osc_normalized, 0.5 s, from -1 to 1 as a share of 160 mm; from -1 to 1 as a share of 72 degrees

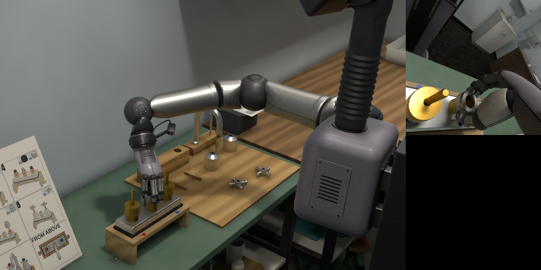R 467 55 128, 0 0 -100, -76 66 0, 30, tips 13 18 104, 20 61 105, 6 60 105, -8 34 55. Base. Camera -210 1127 928, 41 -79 -45, -87 -49 7

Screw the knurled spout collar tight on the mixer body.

[0.001, 0.007, 0.003, -0.001, 0.000, -0.767, 0.65, 0.003, 0.007, -0.003, -0.004, -0.011, -0.002, -0.005, -0.015, -0.005, 0.000, 0.000, -0.018, 0.000, 0.000, 0.000]
